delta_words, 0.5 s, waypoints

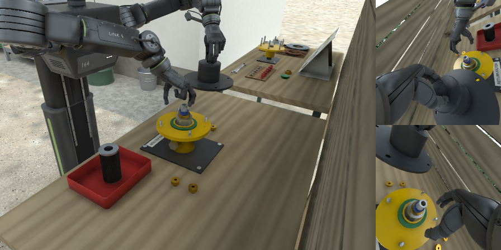R -16 368 760, 0 100 0, 100 0 -1, 60, tips 12 3 104, 20 76 105, 5 76 105, -9 34 54, -19 34 47. L 91 280 944, 0 100 0, -26 0 97, 27, tips 13 -19 104, 20 -58 105, 6 -58 105, -9 -36 47, -18 -35 43. Base. Camera 572, 2 51 86, 100 -4 0

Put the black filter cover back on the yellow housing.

R left 82 up 34 near 140 tipaway 0t500500500i500500500r500500502l500500503 L left 87 down 8 near 148 tipright 1 close 15t501482495i499508498m499508497r500500500l500500500 B500500500
